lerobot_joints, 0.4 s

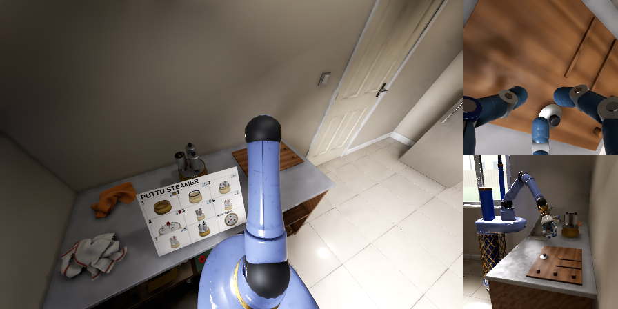R joints 22 40 -17 93 26 22 34, 577 -346 140, 38 -27 -89, -1 -96 28, 30, tips 0 -24 147, 20 12 146, -20 11 147. Torso joints 595. Base. Camera 15 116 785, 66 -31 -68, -42 -91 0
{"j1.pos": 21.8, "j2.pos": 40.3, "j3.pos": -16.6, "j4.pos": 92.9, "j5.pos": 25.7, "j6.pos": 21.8, "j7.pos": 33.8, "grip.pos": 21, "thumb_x.pos": 0.0, "thumb_y.pos": -23.6, "thumb_z.pos": 147.0, "index_x.pos": 19.9, "index_y.pos": 11.6, "index_z.pos": 146.1, "middle_x.pos": -19.9, "middle_y.pos": 11.4, "middle_z.pos": 146.9, "t1.pos": 595.0, "forward.pos": 0.0, "left.pos": 0.0, "turn_left.pos": 0.0}

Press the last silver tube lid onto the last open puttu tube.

{"j1.pos": 29.4, "j2.pos": 52.4, "j3.pos": -20.6, "j4.pos": 74.4, "j5.pos": 25.3, "j6.pos": 38.4, "j7.pos": 37.6, "grip.pos": 21, "thumb_x.pos": 0.0, "thumb_y.pos": -23.6, "thumb_z.pos": 147.0, "index_x.pos": 20.1, "index_y.pos": 11.6, "index_z.pos": 146.0, "middle_x.pos": -19.8, "middle_y.pos": 11.3, "middle_z.pos": 146.9, "t1.pos": 595.0, "forward.pos": 0.0, "left.pos": 0.1, "turn_left.pos": 0.0}
